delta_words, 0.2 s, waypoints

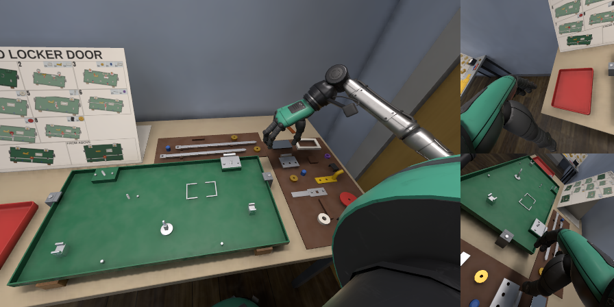R 182 381 443, -1 100 1, -99 -1 -17, 68, tips 15 5 125, 24 89 126, 7 89 126, -10 41 66, -21 39 59. L -522 238 27, 0 100 1, 76 1 -65, 96, tips 15 12 123, 21 -106 124, 4 -106 125, -13 -107 122, -28 -104 102. Base. Head -30 40. Camera 498, 4 70 71, 100 -5 0

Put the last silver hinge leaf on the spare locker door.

R right 42 down 16 away 8 tipaway 1 cw 1 open 1t500500500i500500500m500500500r500500500l500500499 L up 1 tipaway 0 B500500501 E500500
